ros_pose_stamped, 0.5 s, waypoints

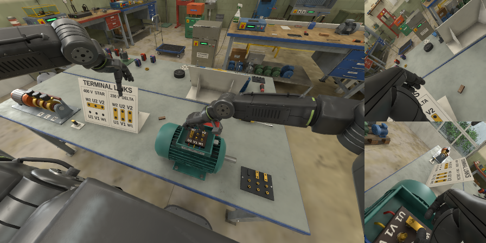R 437 87 237, 0 0 -100, 1 100 0, 9, tips 15 24 90, 15 55 92, 6 36 62, -8 34 55, -18 33 48. L 443 371 404, 0 0 -100, -98 -21 0, 81, tips 13 10 103, 18 -89 104, 3 -90 105, -11 -90 102, -24 -88 86. Base. Camera 127 28 678, 61 21 -77, 33 -94 0
right_pose: {position: {x: 0.4369, y: 0.0868, z: 0.2369}, orientation: {x: -0.006, y: -1.000, z: 0.000, w: 0.000}}
right_gripper: {position: 0.0089}
right_thumb: {thumb_x: 0.0146, thumb_y: 0.0239, thumb_z: 0.0905}
right_index: {index_x: 0.0145, index_y: 0.0547, index_z: 0.0916}
right_middle: {middle_x: 0.0055, middle_y: 0.0361, middle_z: 0.0623}
right_ring: {ring_x: -0.0080, ring_y: 0.0341, ring_z: 0.0552}
right_little: {little_x: -0.0182, little_y: 0.0331, little_z: 0.0484}
left_pose: {position: {x: 0.4431, y: 0.3705, z: 0.4036}, orientation: {x: 0.777, y: -0.629, z: 0.000, w: 0.001}}
left_gripper: {position: 0.0806}
left_thumb: {thumb_x: 0.0126, thumb_y: 0.0104, thumb_z: 0.1033}
left_index: {index_x: 0.0177, index_y: -0.0890, index_z: 0.1043}
left_middle: {middle_x: 0.0034, middle_y: -0.0895, middle_z: 0.1053}
left_ring: {ring_x: -0.0105, ring_y: -0.0901, ring_z: 0.1021}
left_little: {little_x: -0.0237, little_y: -0.0879, little_z: 0.0857}
base: {forward: 0.0000, left: 0.0000, turn_left: 0.000}

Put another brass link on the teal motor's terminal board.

right_pose: {position: {x: 0.4413, y: -0.0678, z: 0.2566}, orientation: {x: -0.006, y: -1.000, z: 0.001, w: 0.001}}
right_gripper: {position: 0.0095}
right_thumb: {thumb_x: 0.0147, thumb_y: 0.0234, thumb_z: 0.0905}
right_index: {index_x: 0.0142, index_y: 0.0546, index_z: 0.0915}
right_middle: {middle_x: 0.0055, middle_y: 0.0363, middle_z: 0.0619}
right_ring: {ring_x: -0.0080, ring_y: 0.0343, ring_z: 0.0548}
right_little: {little_x: -0.0181, little_y: 0.0331, little_z: 0.0501}
left_pose: {position: {x: 0.4430, y: 0.3697, z: 0.4039}, orientation: {x: 0.777, y: -0.629, z: -0.001, w: 0.001}}
base: {forward: 0.0000, left: 0.0001, turn_left: 0.000}
